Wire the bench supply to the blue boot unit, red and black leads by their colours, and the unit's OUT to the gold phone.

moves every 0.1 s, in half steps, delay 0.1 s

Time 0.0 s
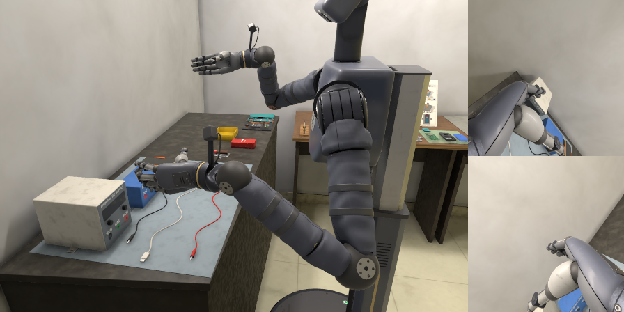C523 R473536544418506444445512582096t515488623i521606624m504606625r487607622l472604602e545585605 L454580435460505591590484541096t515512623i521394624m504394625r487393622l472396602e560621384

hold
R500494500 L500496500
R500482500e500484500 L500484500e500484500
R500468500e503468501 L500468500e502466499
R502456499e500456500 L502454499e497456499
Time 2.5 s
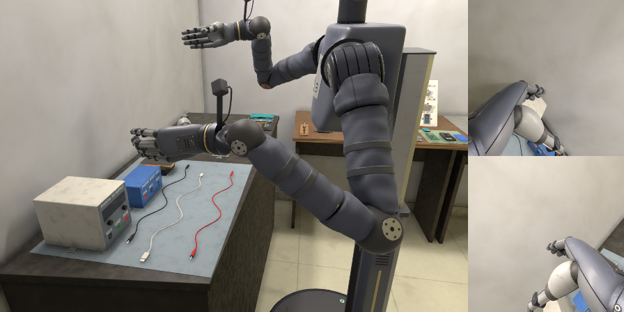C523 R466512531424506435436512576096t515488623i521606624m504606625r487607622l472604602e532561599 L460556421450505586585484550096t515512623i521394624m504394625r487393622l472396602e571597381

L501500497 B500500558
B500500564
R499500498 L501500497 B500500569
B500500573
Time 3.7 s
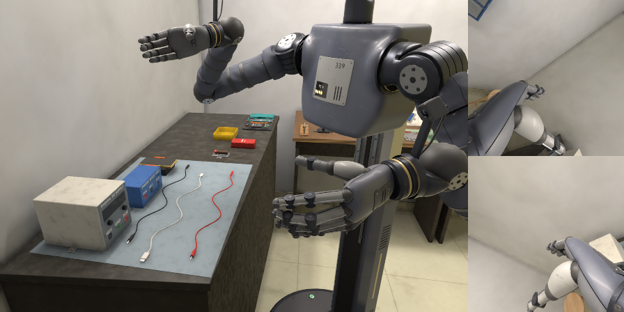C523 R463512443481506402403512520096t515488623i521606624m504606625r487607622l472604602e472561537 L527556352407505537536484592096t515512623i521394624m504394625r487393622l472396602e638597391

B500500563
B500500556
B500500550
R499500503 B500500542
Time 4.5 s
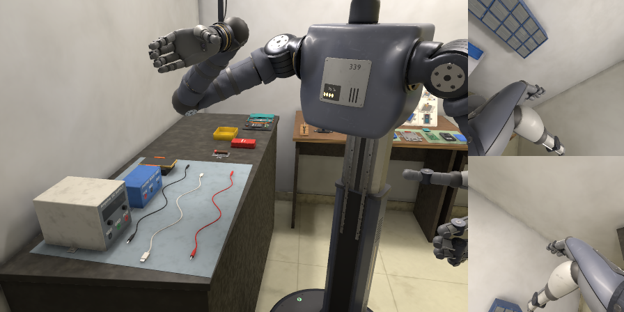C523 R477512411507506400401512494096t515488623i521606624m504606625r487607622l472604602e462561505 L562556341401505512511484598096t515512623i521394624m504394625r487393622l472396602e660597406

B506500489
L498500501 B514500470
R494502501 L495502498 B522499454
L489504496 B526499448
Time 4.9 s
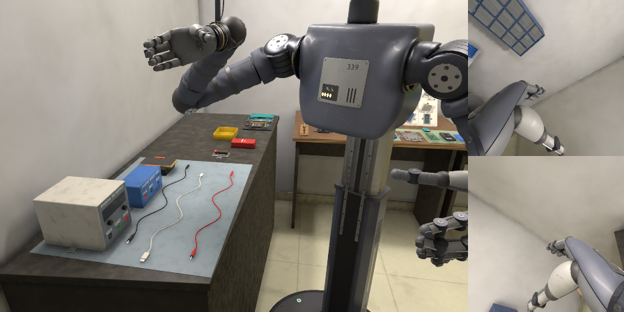C523 R469511417499506400401511502096t515488623i521606624m504606625r487607622l472604602e460561512 L548556340402504519518484597096t515512623i521394624m504394625r487393622l472396602e650597397

L488502499 B524499454
B516499468
L509496505 B506500486
R515492504 L518496505
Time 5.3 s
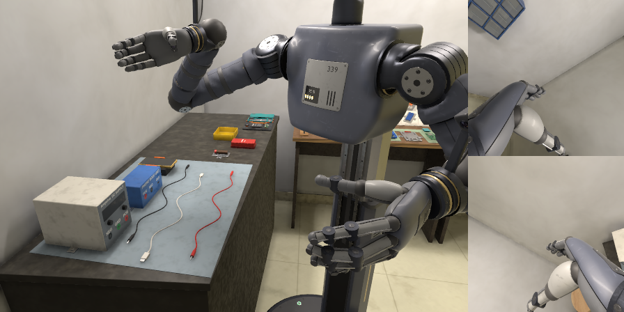C523 R455513425489506401401512512096t515488623i521606624m504606625r487607622l472604602e458561520 L525556340405505529528484595096t515512623i521394624m504394625r487393622l472396602e635597386

hold
hold
R494504496
hold
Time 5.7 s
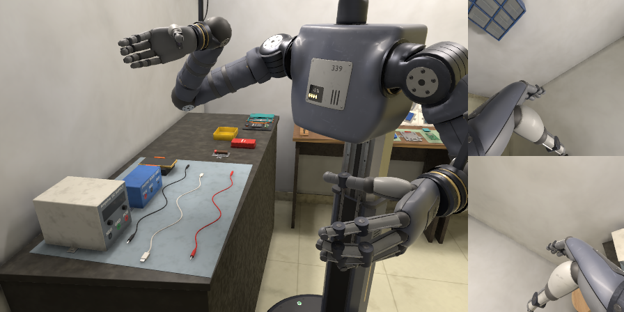C523 R458512425489506401401512512096t515488623i521606624m504606625r487607622l472604602e458561519 L529556340404505529528484595096t515512623i521394624m504394625r487393622l472396602e636597387

hold
hold
L504498500
hold
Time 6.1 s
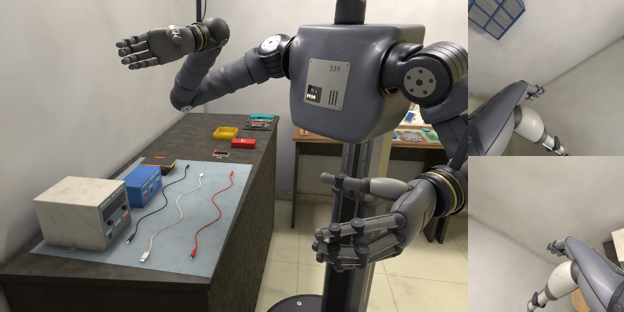C523 R458512425489506401401512511096t515488623i521606624m504606625r487607622l472604602e458561519 L528556340404505529528484595096t515512623i521394624m504394625r487393622l472396602e636597387

hold
Ri499500500m500491500r500498500
Ri497500500m500470494r500475500l501490505
Ri495500500m501447474r501445484l504460505
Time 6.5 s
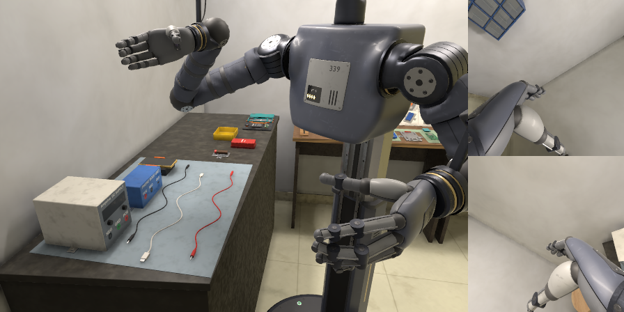C523 R457512424489506401401512512096t515488623i520606624m504595625r487600622l472603603e458561519 L528556340404505529528484595096t515512623i521394624m504394625r487393622l472396602e636597386

Ri495500500m502449453r502440459l507438484
Rm502469457r503461446l506447457
Rm501490474r502486464l503474456
Rl500497472
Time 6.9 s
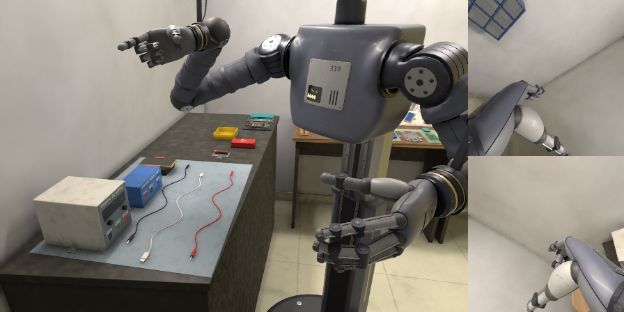C523 R457512424489506401401512512072t515488623i515605624m506544577r490540571l479538570e458561519 L528556340404505529528484595096t515512623i521394624m504394625r487393622l472396602e636597386

Rr500500498l500500492 L501500502
Rr500500496l500501496
hold
Rr500500498
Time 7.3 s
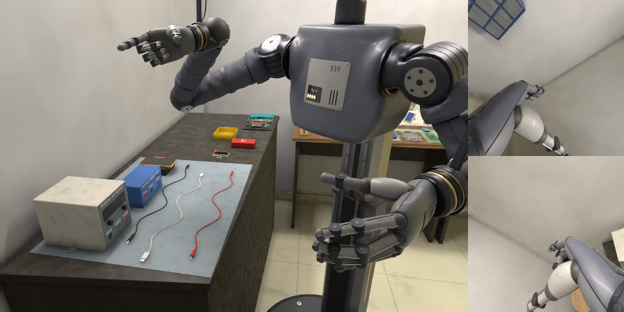C523 R457512424489506401401512512072t515488623i515605624m506544575r490540567l478539560e458561519 L528556340404505529528484595096t515512623i521394624m504394625r487393622l472396602e636597387

Rr500500499
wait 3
R500498500
R501494497500500504500
R503488496499498512500
R504480494499496521500
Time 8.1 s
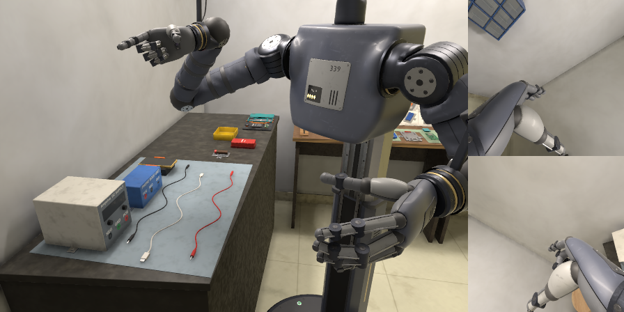C523 R457511424489506401401509511072t515488623i515605624m506544575r490540566l478539560e458561519 L528556340404505529528484595096t515512623i521394624m504394625r487393622l472396602e636597387

R507474492499496527500
R511468490498498534500
R515462489500496542500e495484509
R520456486500496551500e494480511
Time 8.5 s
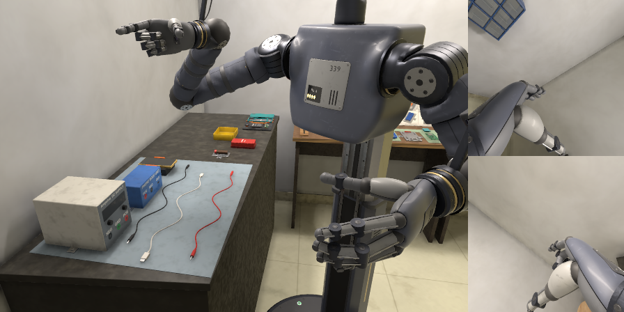C523 R459505422491503400401487509072t515488623i515605624m506544575r490540566l478539560e458559520 L528556340404505529528484595096t515512623i521394624m504394625r487393622l472396602e636597387

R527452487501496559500
R536454487503498567500
R545456488504498573500e496482511
R555462485505500582500e493478514
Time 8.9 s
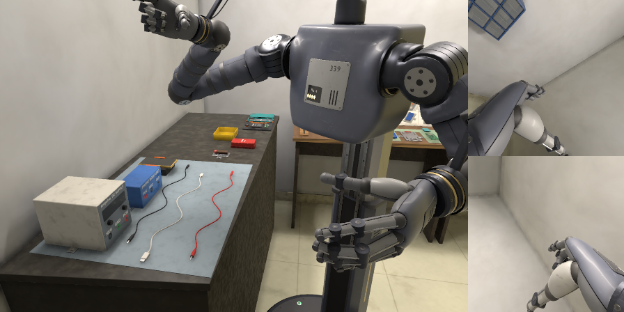C523 R466495419492501400418443506072t515488623i515605624m506544575r490540566l478539560e456555522 L528556340404505529528484595096t515512623i521394624m504394625r487393622l472396602e636597387

R562470486507502590500e496476515
R570484485507502596500e497478517
R576500484508504602500e497478517
R579518485509506608500e498478519
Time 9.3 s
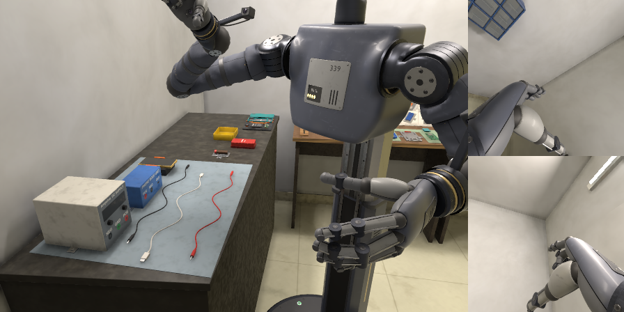C523 R480489415489501401475403502072t515488623i515605624m506544575r490540566l478539560e455549525 L528556340404505529528484595096t515512623i521394624m504394625r487393622l472396602e636597387

R579536485510508615500e500476518
R574558483511508618500e500476518
R563582484512506620500e500476520
R549602486514506624500e500478520
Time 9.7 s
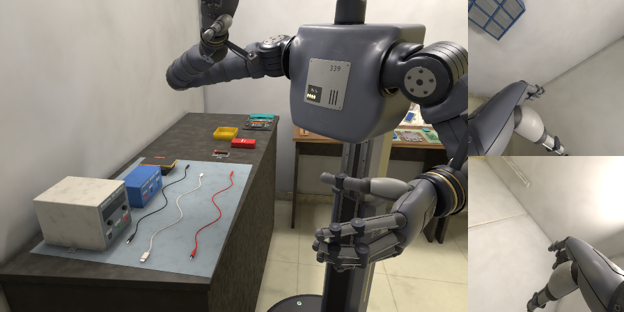C523 R497499412483497402559419492072t515488623i515605624m506544575r490540566l478539560e455543529 L528556340404505529528484595096t515512623i521394624m504394625r487393622l472396602e636597387

R531618490515504626500e501476522
R512632497517500627500e503474521
R491646504523496624500e503476521
R472660515530492616500e504480518
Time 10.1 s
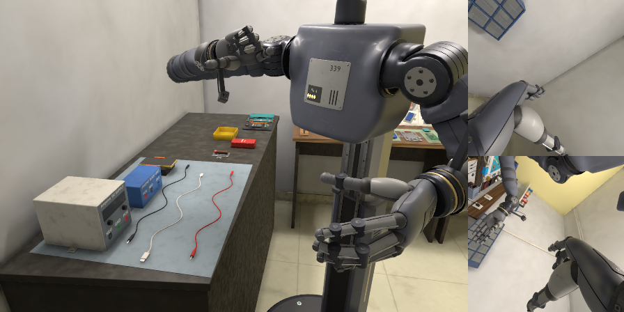C523 R502526410485493401599503485072t515488623i515605624m506544575r490540566l478539560e456539534 L528556340404505529528484595096t515512623i521394624m504394625r487393622l472396602e636597387

R463670529537484606500e503484512
R457676545545476596500e502486508
R453674564552470586500e502490508
R452664582556464577500e500490504
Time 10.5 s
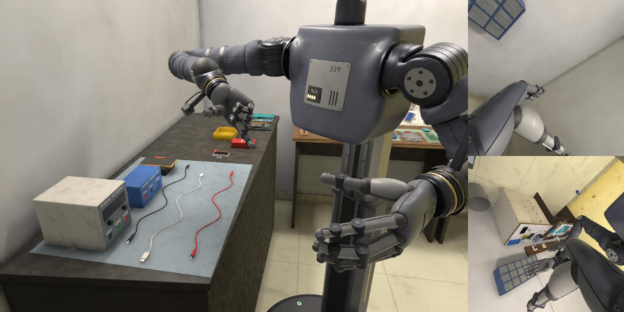C523 R494565418498515401567574510072t515488623i515605624m506544575r490540566l478539560e457536537 L528556340404505529528484595096t515512623i521394624m504394625r487393622l472396602e636597387

R453650597558460568500e500494500
R449632608559460561500e500494500
R448614615559458554500e501496502
R449594617559458545500e499492503
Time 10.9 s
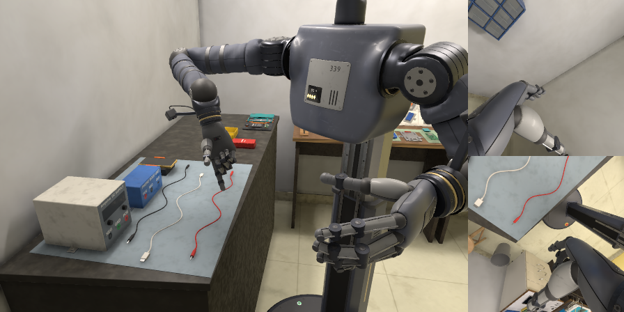C523 R483598441509557418515581557072t515488623i515605624m506544575r490540566l478539560e457535539 L528556340404505529528484595096t515512623i521394624m504394625r487393622l472396602e636597387

R451574616557462537500
R455556612555464532500
R459540605554466525500
R462528597550470523500e498494496
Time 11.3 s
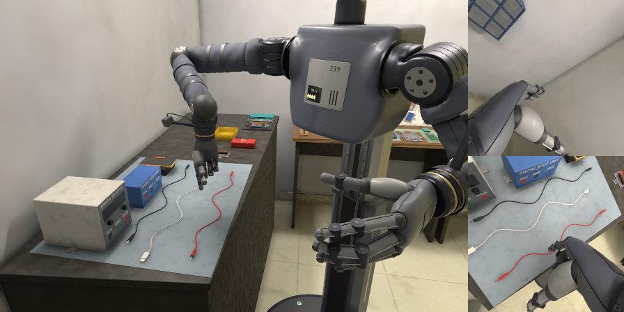C523 R473615468509587452474549583072t515488623i515605624m506544575r490540566l478539560e458535541 L528556340404505529528484595096t515512623i521394624m504394625r487393622l472396602e636597387

R467518586546474518500
R472510573540478514500
R478504561534482511500
R482500551528486509500
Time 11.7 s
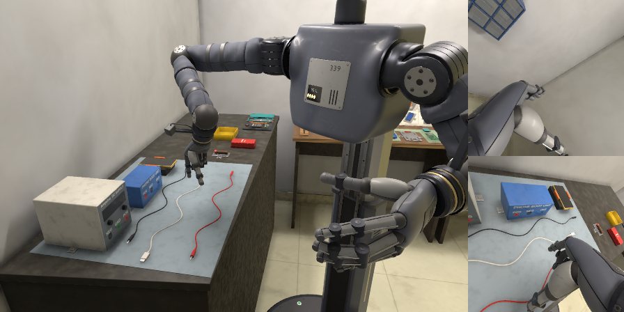C523 R465619487503599484453516587072t515488623i515605624m506544575r490540566l478539560e458534541 L528556340404505529528484595096t515512623i521394624m504394625r487393622l472396602e636597387

R486500540523490507500
R491500528517494503500
R496498515510496502500
hold
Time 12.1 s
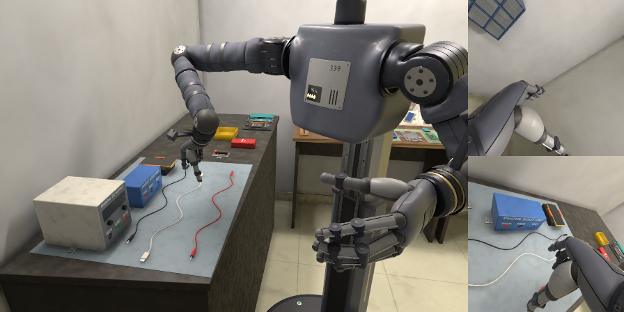C523 R463619496500600499447501585072t515488623i515605624m506544575r490540566l478539560e458534542 L528556340404505529528484595096t515512623i521394624m504394625r487393622l472396602e636597387

hold
hold
hold
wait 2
R488518503t500507502i500487502
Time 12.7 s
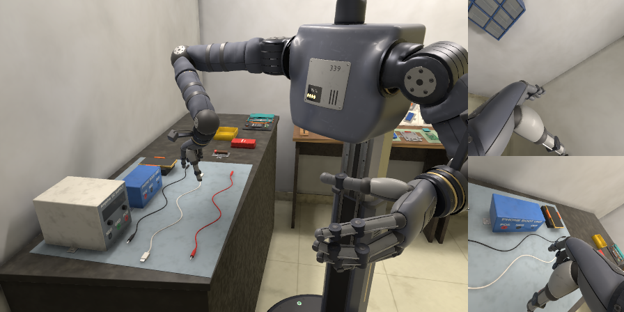C523 R463618496500600500446500584072t515488623i515605624m506544575r490540566l478539560e458534541 L528556340404505529528484595096t515512623i521394624m504394625r487393622l472396602e636597387

R476538505t500512501i500483498
R466552507t500511501i500484496
R461558507t500510499i500488487
R468548506t500509495i501488485
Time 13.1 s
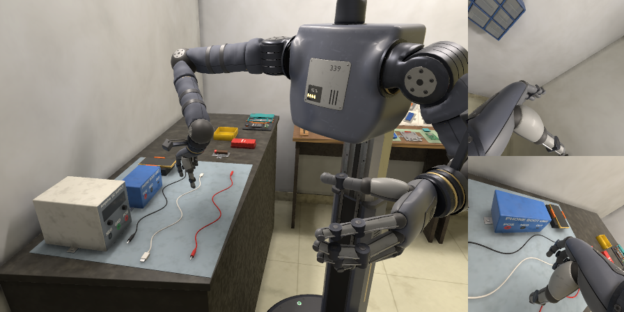C523 R456629498500600500446500584049t515500624i515585619m506544575r490540566l478539560e458537540 L528556340404505529528484595096t515512623i521394624m504394625r487393622l472396602e636597387

R479532503t500511488i501489488
R490516502t500512483i501490494
Rt500510487i501491499
Rt501512492i501488500
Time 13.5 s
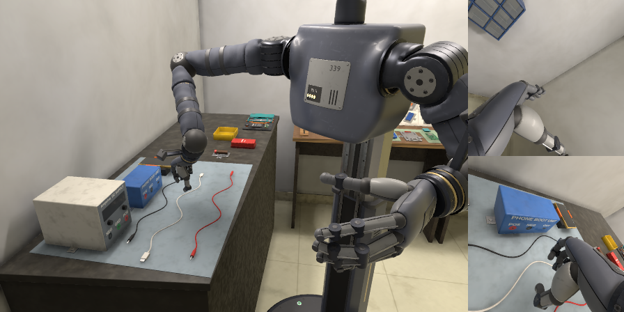C523 R453634498500600500446500584027t516515609i517571608m506544575r490540566l478539560e458539539 L528556340404505529528484595096t515512623i521394624m504394625r487393622l472396602e636597387

Rt501511497i501493500
Rt502512499i501495500
Ri500497500
Rt501505500i500497500
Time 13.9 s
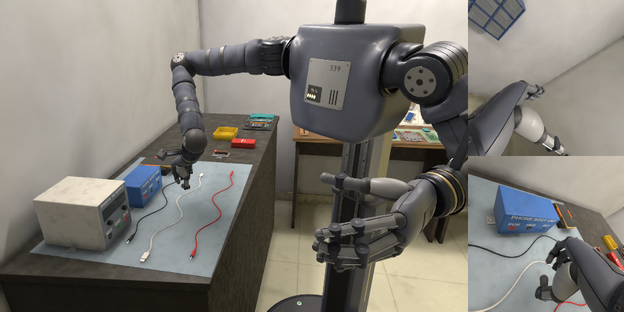C523 R453634498500600500446500584010t517528606i518564608m506544575r490540566l478539560e458539539 L528556340404505529528484595096t515512623i521394624m504394625r487393622l472396602e636597387

Rt500499499i501495498m500500499r500500499l501500499
Rt499497500i500499500r500501500l501500500
Rt500502500
Rm500500501
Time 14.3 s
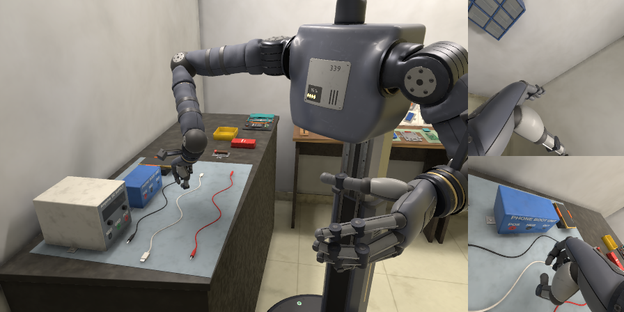C523 R453634498500600500446500584009t517528606i518561608m506543574r490540566l479539560e458539539 L528556340404505529528484595096t515512623i521394624m504394625r487393622l472396602e636597387

Ri500499500
Rt501508496i502491495m500500499r500500498l500500498
Rt500501500i500500499m500501500r500499500l500500499
Ri500502501m500501500
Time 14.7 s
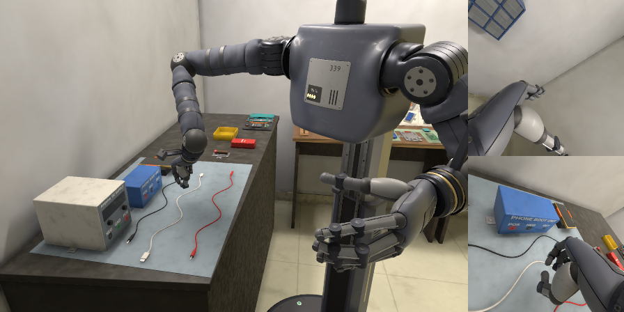C523 R453634498500600500446500584000t518535604i519557605m506543573r490540565l479539559e458539539 L528556340404505529528484595096t515512623i521394624m504394625r487393622l472396602e636597387

R501500511500504500500m500500501l500500501
R502498532499510503500
R503498558496518506500
R504500584495526509500e541500578
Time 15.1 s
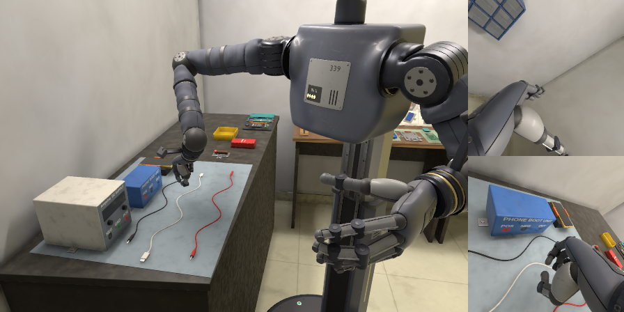C523 R453633505498600499453500588005t518532606i518561608m506544574r490540566l479539560e460538546 L528556340404505529528484595096t515512623i521394624m504394625r487393622l472396602e636597387

R505500604496532511500e556502591
R505500615497536512500e561492588
R505502615497538512500e561480578
R507508614497538512500e563482568
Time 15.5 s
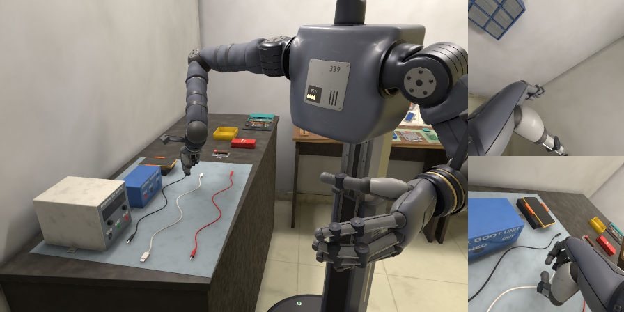C523 R454634529489599498478499598005t518532606i518561608m506544574r490540566l479539560e473536565 L528556340404505529528484595096t515512623i521394624m504394625r487393622l472396602e636597387

R505514615499538512500
R505518615499538512500
R504520608500534513500
R505522599501532511500
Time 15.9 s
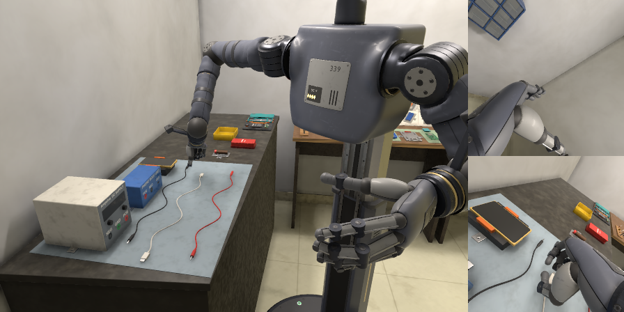C523 R455637554479598501506500600005t518532606i518561608m506544574r490540566l479539560e485532575 L528556340404505529528484595096t515512623i521394624m504394625r487393622l472396602e636597387

R504518580502526508500
R504512556501518506500
R502506532502510504500
R502502514501506502500
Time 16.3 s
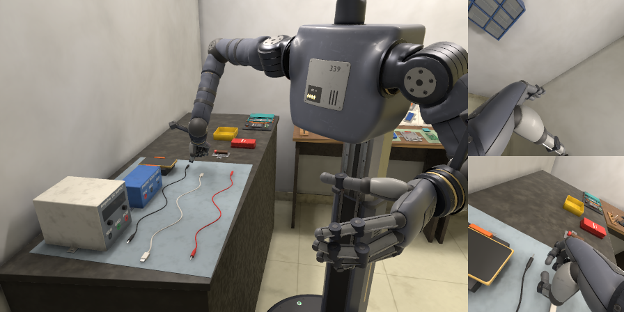C523 R455640568475597505521500598005t518532606i518561608m506544574r490540566l479539560e488531577 L528556340404505529528484595096t515512623i521394624m504394625r487393622l472396602e636597387

R499500503500502500500
hold
R499500498
hold
R500500500
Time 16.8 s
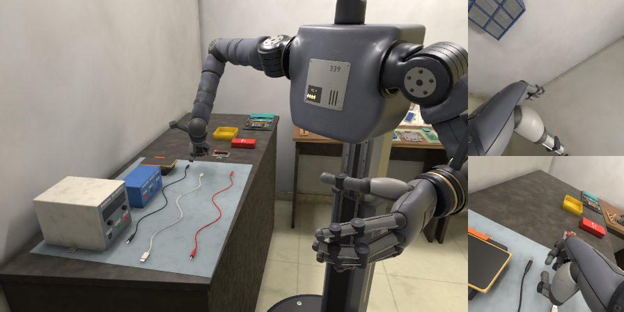C523 R455640568475597506522500598005t518532606i518561608m506544574r490540566l479539560e488531577 L528556340404505529528484595096t515512623i521394624m504394625r487393622l472396602e636597387

R486506502
R467514505
R455522508
R451526508
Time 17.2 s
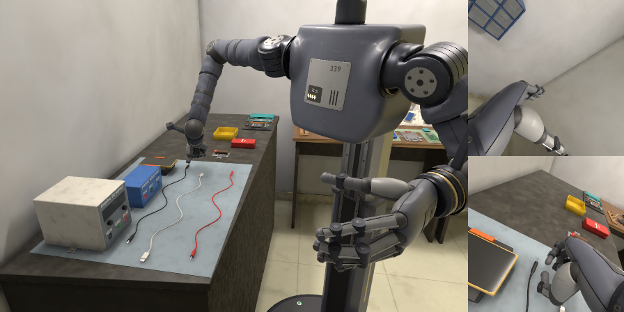C523 R449643569475597506521500598005t518532606i518561608m506544574r490540566l479539560e484532575 L528556340404505529528484595096t515512623i521394624m504394625r487393622l472396602e636597387

R465528505
R482528504
R495526503
R500524500
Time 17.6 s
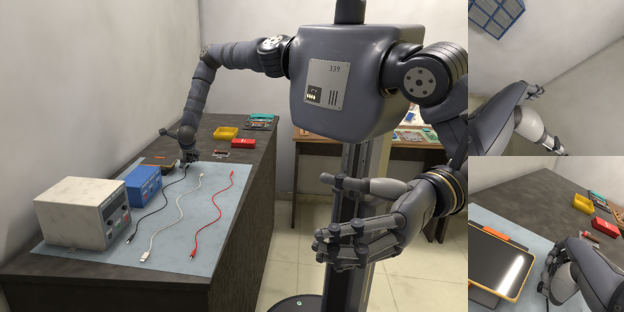C523 R444649570475597506521500598005t518532606i518561608m506544574r490540566l479539560e479536570 L528556340404505529528484595096t515512623i521394624m504394625r487393622l472396602e636597387

R502514499
R503504501
R514500498
R530500493
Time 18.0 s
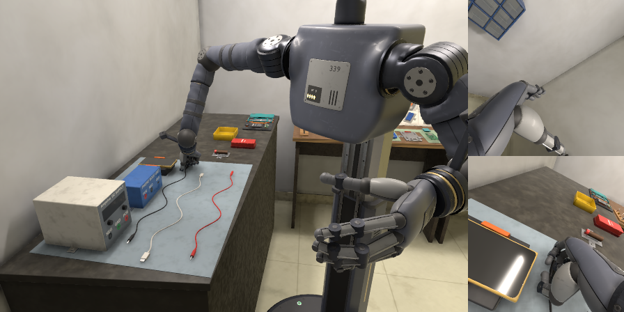C523 R445651570475597506521500598005t518532606i518561608m506544574r490540566l479539560e478537569 L528556340404505529528484595096t515512623i521394624m504394625r487393622l472396602e636597387

R536498492i499500500
R532498494
R520500495
R506498499
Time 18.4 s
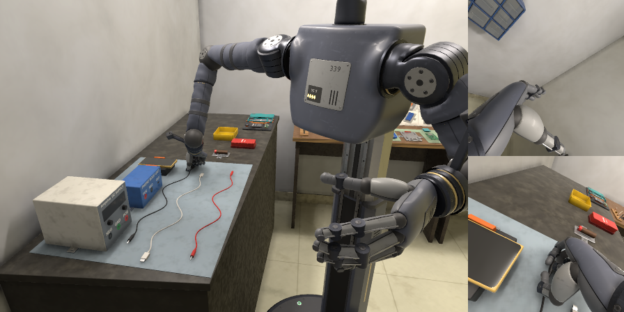C523 R452651568475597506522500598005t518532606i518561608m506544574r490540566l479539560e479536570 L528556340404505529528484595096t515512623i521394624m504394625r487393622l472396602e636597387

R500480500
R496462500499506498500
R496464497499524498500
R499476494496542497500
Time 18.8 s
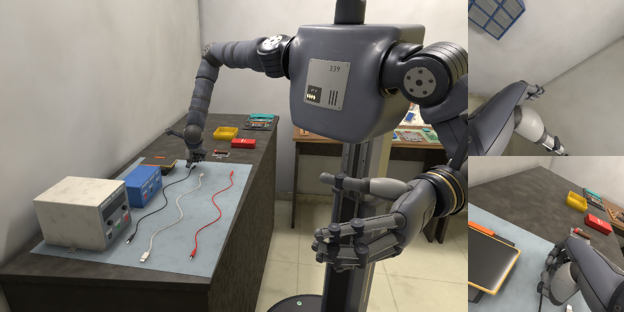C523 R451645568476597507529500596005t518532606i518561608m506544574r490540566l479539560e482534573 L528556340404505529528484595096t515512623i521394624m504394625r487393622l472396602e636597387

R498486492495552494500
R498490490495556494500
R499490489497558493500
R500490491495558494500
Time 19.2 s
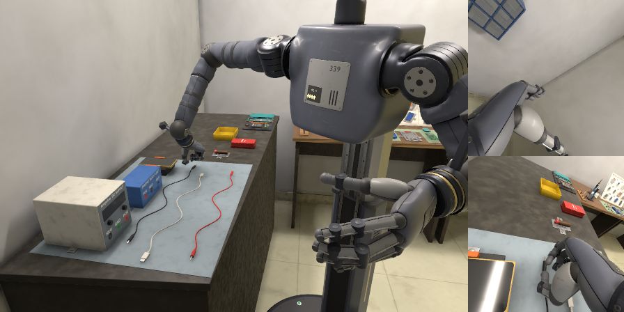C523 R451643567484598512566501575005t518532606i518561608m506544574r490540566l479539560e480534571 L528556340404505529528484595096t515512623i521394624m504394625r487393622l472396602e636597387

R500490491493558494500
R501492493493556494500
R499496494494556496500
R499498494494558496500
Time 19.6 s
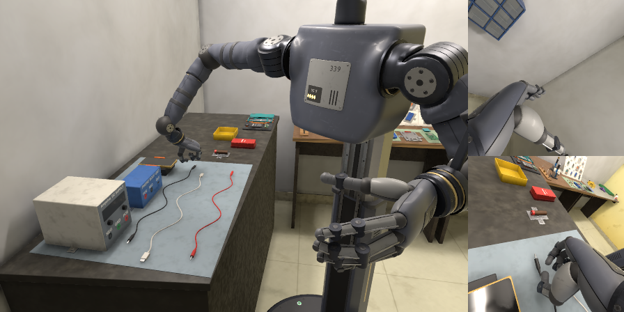C523 R452641565493599512592501540005t518532606i518561608m506544574r490540566l479539560e478535570 L528556340404505529528484595096t515512623i521394624m504394625r487393622l472396602e636597387

R501498493492558497500
R502498495492556497500
R502500495493552499500
R502500495493546499500
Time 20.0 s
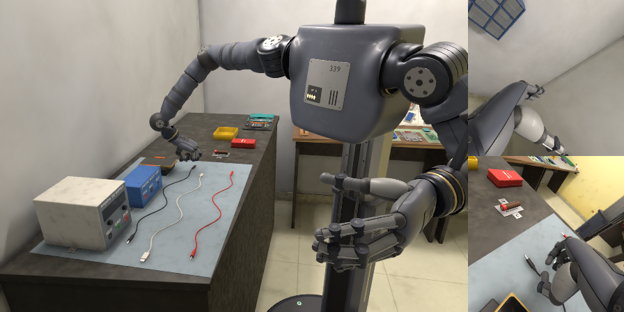C523 R452641563500600508600501498005t518532606i518561608m506544574r490540566l479539560e478536569 L528556340404505529528484595096t515512623i521394624m504394625r487393622l472396602e636597387

R501500497496536500500
R499500498496524500500
R501500497497512499500
hold
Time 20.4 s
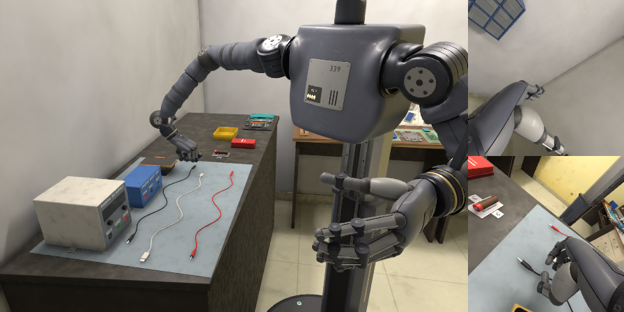C523 R452641563501600505598500478005t518532606i518561608m506544574r490540566l479539560e478536569 L528556340404505529528484595096t515512623i521394624m504394625r487393622l472396602e636597387

hold
hold
R501516506501508502500
R503532512501516502500
R503538512500518500500
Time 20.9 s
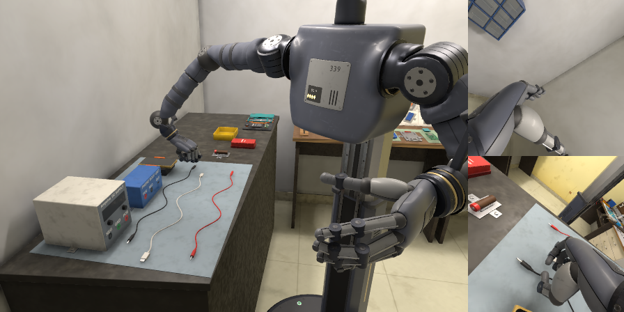C523 R452643563501600505597500474005t518532606i518561608m506544574r490540566l479539560e477538568 L528556340404505529528484595096t515512623i521394624m504394625r487393622l472396602e636597387

R502538510498516501500
R503532505
R503524501500502500500t500504500i501495500
R502512499t500505500
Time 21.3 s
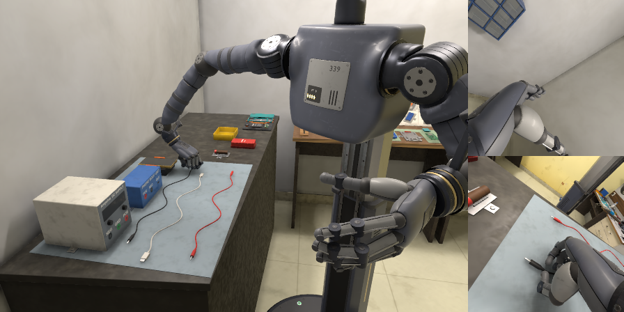C523 R453651565501600505594500466005t518532606i518561608m506544574r490540566l479539560e475542565 L528556340404505529528484595096t515512623i521394624m504394625r487393622l472396602e636597387

Ri501494500
Ri500495500
Ri500495499
Rt500501500i501495499
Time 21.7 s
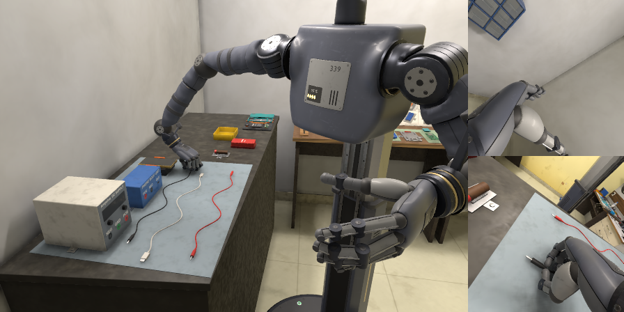C523 R453652565502600505594500466000t518537606i519555608m506543574r490540566l479539560e475542565 L528556340404505529528484595096t515512623i521394624m504394625r487393622l472396602e636597387

Rt501502498i501496497r500501499
Rt502513492i503486491m500500497r500500498l500500498
Rt503522485i504480484r500500497
Rt503522484i505479484m500500497r500500497l501500497
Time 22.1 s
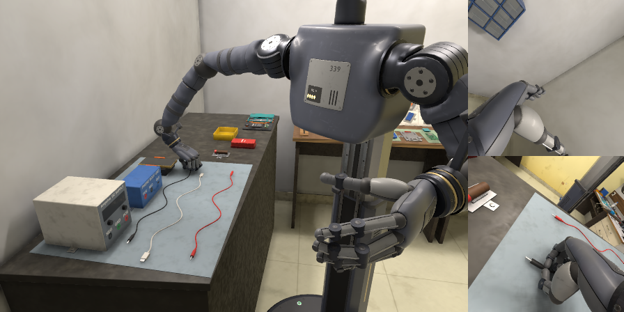C523 R453652565501600505594500466000t518538605i519552607m506543573r490540565l479539559e475542565 L528556340404505529528484595096t515512623i521394624m504394625r487393622l472396602e636597387

R500498500t503522485i505480485m500500497r500500497
R500480500i505479484m500500497r500500497l501501498
R501462497500498500500t503523484i505479483m500500497r500500497l500500498
R501458484500486500500t504524483i506478482m500500497r500500497l500500498
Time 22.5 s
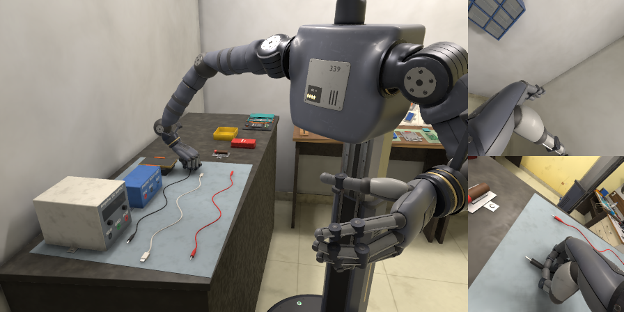C523 R453649565501600505594500466000t518538606i519551608m506543569r491540561l479540556e476539567 L528556340404505529528484595096t515512623i521394624m504394625r487393622l472396602e636597387

R502462466500474500500
R500468447500460500500t504524482m500500497r500501497l500501498
R500472434500448500500t503523484i505479482m500500497l500501498
R501476427502442499500t502519487i504482486r499501497l500501498
